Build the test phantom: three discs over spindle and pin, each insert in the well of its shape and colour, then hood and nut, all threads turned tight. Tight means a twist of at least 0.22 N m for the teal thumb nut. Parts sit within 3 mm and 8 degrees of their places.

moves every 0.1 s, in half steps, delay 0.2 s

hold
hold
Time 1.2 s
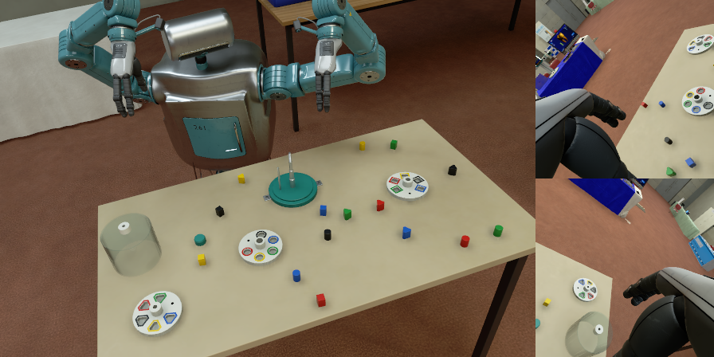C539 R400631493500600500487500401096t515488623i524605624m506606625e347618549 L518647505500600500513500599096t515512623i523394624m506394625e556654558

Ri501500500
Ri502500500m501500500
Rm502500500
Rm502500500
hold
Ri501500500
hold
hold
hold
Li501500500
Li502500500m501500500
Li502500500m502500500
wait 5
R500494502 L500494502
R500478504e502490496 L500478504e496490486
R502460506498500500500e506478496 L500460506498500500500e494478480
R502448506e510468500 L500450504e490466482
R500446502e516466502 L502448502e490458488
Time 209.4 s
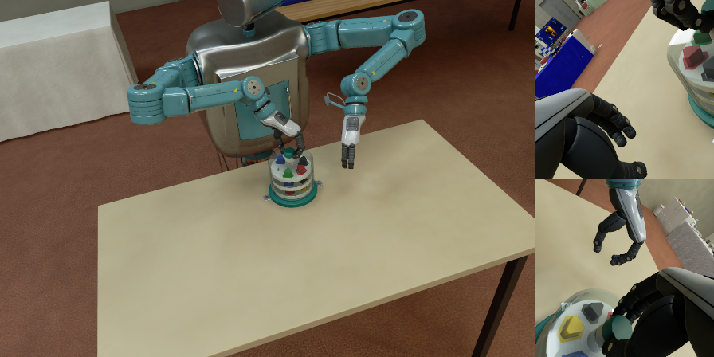C539 R492699516499600501578501437025t516525624i524565625m506566625e409637497 L536710516500600500516500599030t515476624i524431625m507431625e591644589

R500498498500602500500
R500498498500602500500e594494520
R498500498500602500500e589472534
R498498500498600500500e579460542 Le500500500
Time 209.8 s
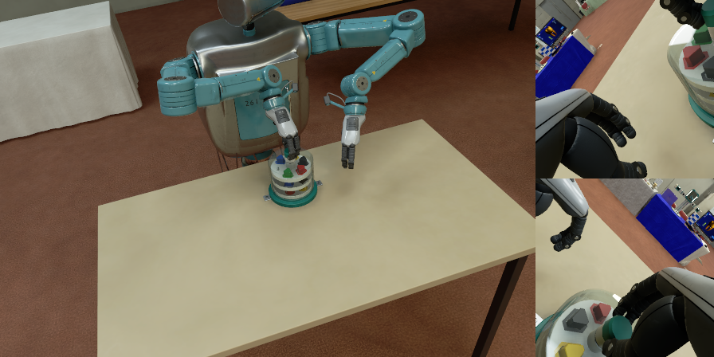C539 R492699516500600501525501403025t515525624i524565625m506566625e425635499 L536710515500600500516500599030t515476624i524431625m507431625e591644588

R498498500498590502500t503526492i498489497m499486494e565462541
R498498500500576500500t503519494i498492497m499488495e549468537
R498498500500562500500t505521494i498492497m499487495
R496498500500552500500t507524493i498490497m500486494e520510506
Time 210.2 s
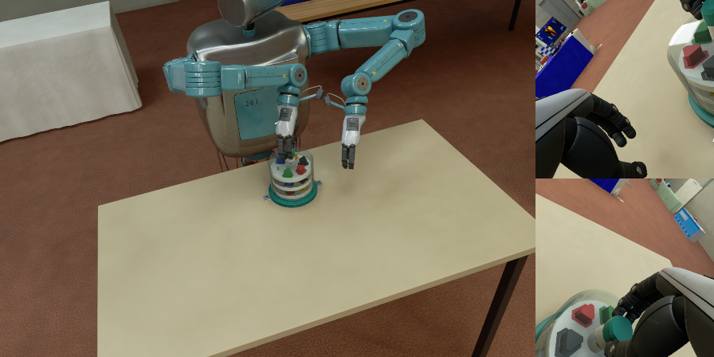C539 R492699516500600500458500409025t512525624i524564625m506566625e441629506 L536710515500600500516500599030t515476624i524431625m507431625e591644588

R498498500500544500500t508527491i498489496m500485493e516530494
R498498500500536500500t509529490i498488496m499484493e510540490
R498498502500522500500t510529490m499484493
Rt511529490
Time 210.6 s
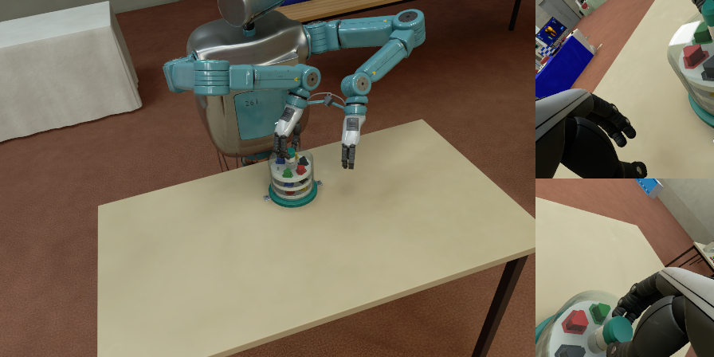C539 R492699516500600500427500432024t510525624i525563624m506565625e447632508 L536710515500600500516500599030t515476624i524431625m507431625e591643588

hold
Rt512529490
hold
R498498500502508500500
R498498502502516500500t513529490i496489496e504494504
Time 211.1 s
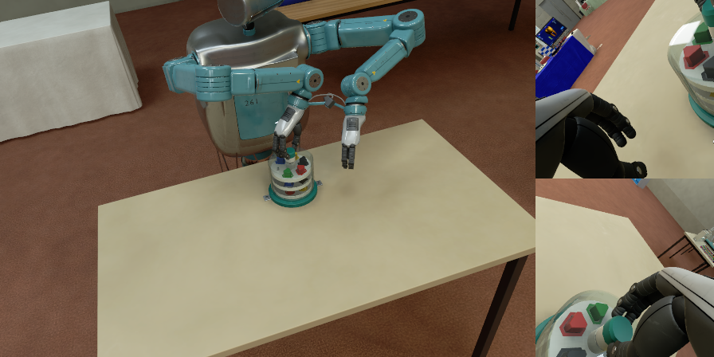C539 R492699516500600499425499434024t510525624i525563624m507565625e448633508 L536710515500600500516500599030t515476624i524431625m507431625e591643588

R498500502500524500500e513452528
R498498502500530500500e517420548
R498498502500530500500t514529490i497488496e519430550
R498498502500524498500e513456536
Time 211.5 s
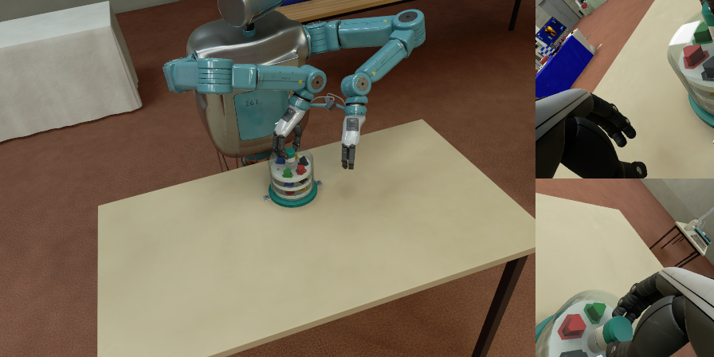C539 R492699516500600499416499446024t511525624i524564624m507565625e450624513 L536710515500600500516500599030t515476624i524431625m507431625e591643588

R498498500502514498500
hold
Rt515530489
hold
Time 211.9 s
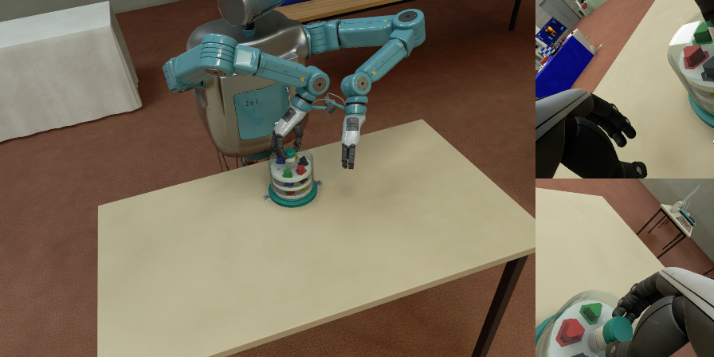C539 R492699516500600500411500455025t511525624i524564624m507565625e452619518 L536710515500600500516500599030t515476624i524431625m507431625e591643588

Rt512523493i498491497m499487495
R498498502500500500500t504508498i499497499m499496498
Rt499500500i500501500m500501500
R500498502500498500500t499499500i500501500m500501500
